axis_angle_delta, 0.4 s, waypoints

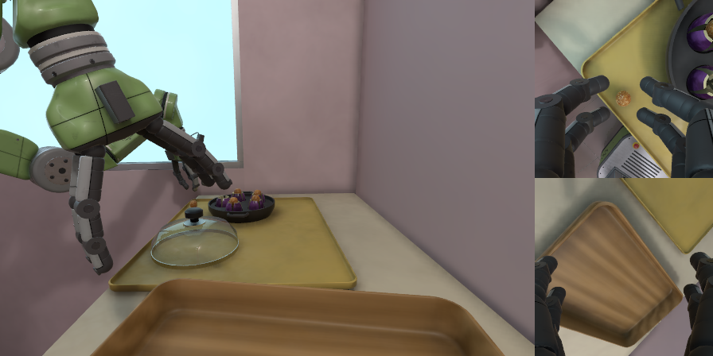R 425 -123 177, 35 13 -93, 80 47 37, 126, tips 18 -74 147, 18 74 147, -18 74 147, -18 -74 147. L 432 463 85, 26 18 -95, 60 -80 1, 30, tips 18 23 147, 18 -22 147, -18 -22 147, -18 22 146. Base. Camera 476 -438 272, 21 96 -20, 98 -21 -2

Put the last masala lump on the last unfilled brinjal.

right position: 0.0 0.0 0.0
left position: 0.5 0.4 -4.2; rotation: 0.33 0.69 0.64 0.5; gripper: 3.0; thumb: 0.0 0.1 0.0; index: 0.0 -0.1 0.0; middle: 0.0 0.0 0.0; ring: 0.0 0.0 0.1
